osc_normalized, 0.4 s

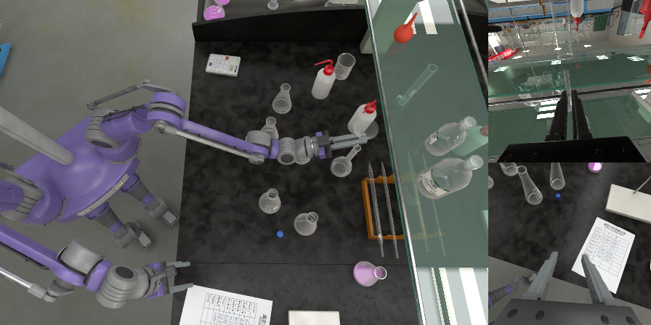R 513 69 216, 26 42 -87, 85 -53 0, 48. L 601 728 289, 63 71 32, -74 67 -1, 7. Camera 640 179 1158, -26 25 -93, 70 72 0

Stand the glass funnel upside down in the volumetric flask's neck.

[0.000, 0.000, 0.000, 0.000, 0.000, 0.000, -0.19, 0.025, 0.030, -0.009, -0.002, 0.004, 0.006, 1.00]
